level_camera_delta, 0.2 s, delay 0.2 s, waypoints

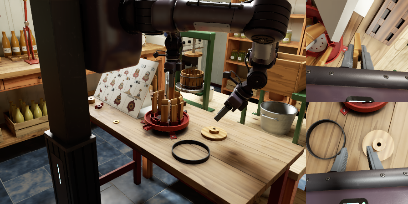R 267 433 929, -49 83 26, 48 0 88, 39. L 98 407 1241, 0 100 1, 41 -1 91, 13. Base. Camera 564, 0 38 93, 100 -1 0

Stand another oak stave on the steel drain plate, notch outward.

R501500499501499500500 L485507422500478500487 B500500500
